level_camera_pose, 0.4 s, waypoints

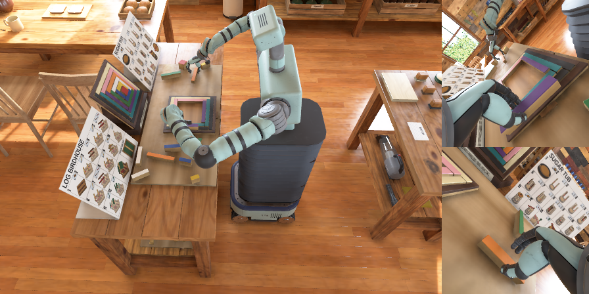R -167 1193 1455, 0 100 0, -99 0 12, 34, tips 13 16 105, 18 62 105, 4 62 105. L -207 1152 1002, 1 100 0, -2 0 -100, 14, tips 13 -25 105, 18 -52 105, 3 -53 105. Base. Camera 2048, -1 80 60, 100 1 0
R458798614500600500401500512034t500500500i500500500m500500500 L448788500501600500498500400014t500500500i500500500m500500500 B500500500

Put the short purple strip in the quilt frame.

Rt500499500m500499500 L450791519500600500498500400000t502481494i499513495m500506498
